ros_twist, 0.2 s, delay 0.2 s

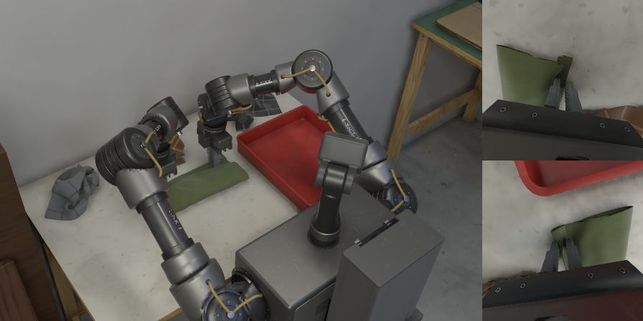R 558 -81 13, 0 0 -100, -100 2 0, 16. L 563 98 14, 0 0 -100, 100 -2 0, 11. Base. Camera -457 659 1212, 56 -46 -69, -61 -79 3

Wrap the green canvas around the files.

right_twist: {linear: {x: 0.002, y: -0.002, z: 0.000}, angular: {x: 0.00, y: 0.00, z: 0.00}}
right_gripper: {position: 0.008}
left_twist: {linear: {x: -0.001, y: 0.002, z: 0.000}, angular: {x: 0.00, y: 0.00, z: 0.00}}
left_gripper: {position: 0.007}
cmd_vel: {linear: {x: 0.000, y: 0.000}, angular: {z: 0.00}}
